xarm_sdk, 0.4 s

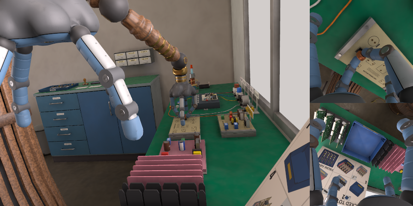R 709 -208 340, 0 0 -100, 0 100 0, 195, tips 0 -110 179, 109 0 179, 0 109 179, -109 0 179. L 520 632 51, 0 0 -100, 95 30 0, 12, tips 0 15 177, 116 0 177, 0 -16 178, -116 0 177. Base. Camera 973 -407 428, -50 83 -25, 87 48 -13
right.set_servo_cartesian([709.1, -207.9, 339.5, -179.9, -0.1, 180.0])
right.set_gripper_position(850)
right.move_thumb(0.0, -109.6, 178.9)
right.move_index(109.4, 0.0, 179.0)
right.move_middle(0.0, 109.4, 179.0)
right.move_ring(-109.4, 0.0, 179.0)
left.set_servo_cartesian([520.4, 631.7, 50.9, 180.0, 0.2, 107.5])
left.set_gripper_position(50)
left.move_thumb(0.0, 14.9, 177.3)
left.move_index(115.7, 0.0, 176.9)
left.move_middle(0.1, -16.2, 177.7)
left.move_ring(-115.9, 0.0, 176.7)
base.move(0.0, 0.0, 0.0)

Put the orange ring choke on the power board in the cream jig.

right.set_servo_cartesian([709.1, -207.9, 339.0, -180.0, -0.1, 180.0])
left.set_servo_cartesian([520.8, 632.3, 80.7, 180.0, 0.2, 107.5])
left.set_gripper_position(40)
left.move_thumb(0.0, 13.7, 176.6)
left.move_index(115.8, 0.0, 176.8)
left.move_middle(0.0, -15.3, 177.2)
left.move_ring(-115.5, 0.0, 176.9)
base.move(0.1, -0.2, 0.0)
